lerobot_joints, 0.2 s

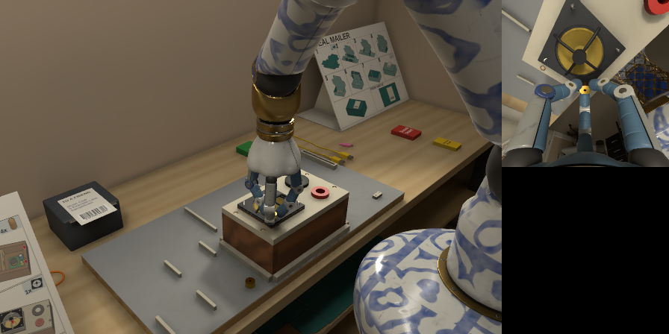R joints -68 37 -66 127 48 47 142, 405 85 140, 0 0 -100, -99 -14 0, 13, tips 0 -14 146, 12 8 146, -14 7 147. Torso joints 593. Base. Camera -30 545 584, 64 -60 -49, -68 -73 0
{"j1.pos": -68.0, "j2.pos": 36.7, "j3.pos": -65.7, "j4.pos": 127.1, "j5.pos": 48.4, "j6.pos": 47.1, "j7.pos": 141.9, "grip.pos": 9, "thumb_x.pos": 0.0, "thumb_y.pos": -14.2, "thumb_z.pos": 146.3, "index_x.pos": 11.9, "index_y.pos": 7.5, "index_z.pos": 146.2, "middle_x.pos": -14.2, "middle_y.pos": 7.0, "middle_z.pos": 146.8, "t1.pos": 592.6, "forward.pos": 0.0, "left.pos": 0.0, "turn_left.pos": 0.0}

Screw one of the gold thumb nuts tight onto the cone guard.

{"j1.pos": -67.2, "j2.pos": 36.2, "j3.pos": -64.8, "j4.pos": 127.0, "j5.pos": 47.7, "j6.pos": 46.6, "j7.pos": 137.8, "grip.pos": 11, "thumb_x.pos": 0.0, "thumb_y.pos": -16.7, "thumb_z.pos": 146.3, "index_x.pos": 12.3, "index_y.pos": 7.2, "index_z.pos": 145.9, "middle_x.pos": -15.3, "middle_y.pos": 6.9, "middle_z.pos": 146.8, "t1.pos": 592.7, "forward.pos": 0.1, "left.pos": -0.1, "turn_left.pos": 0.0}
